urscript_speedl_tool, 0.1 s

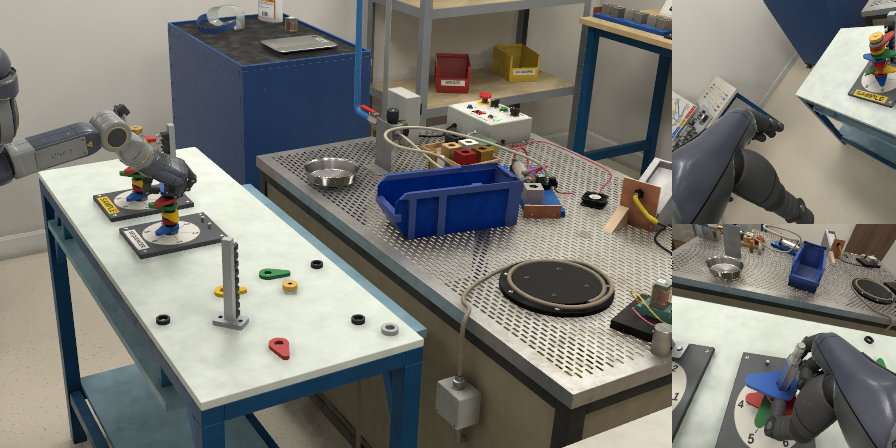R -347 782 1865, -10 91 39, 97 0 25, 21, tips 18 21 107, 17 71 108, 6 44 66, -10 42 59, -22 41 53. L -728 544 1794, 0 100 0, 5 0 -100, 96, tips 15 12 123, 21 -106 124, 4 -106 125, -13 -107 122, -28 -104 102. Base. Camera 886, 1 41 91, 100 -2 0

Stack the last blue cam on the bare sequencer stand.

speedl(in_tool([-0.092, 0.040, -0.074, 0.00, 0.00, 0.00]), a=5) # right
rq_move(182) # right
set_thumb([0.000, 0.000, 0.000]) # right
set_index([-0.005, 0.023, 0.003]) # right
set_middle([0.000, 0.000, 0.015]) # right
set_ring([0.000, 0.000, 0.010]) # right
set_little([-0.002, 0.000, 0.009]) # right
speedl(in_tool([0.000, 0.000, 0.000, 0.00, 0.00, 0.00]), a=5) # left
rq_move(0) # left
set_thumb([0.000, 0.000, 0.000]) # left
set_index([0.000, 0.000, 0.000]) # left
set_middle([0.000, 0.000, 0.000]) # left
set_ring([0.000, 0.000, 0.000]) # left
set_little([0.000, 0.000, 0.000]) # left
set_base([0.000, 0.000, 0.00])
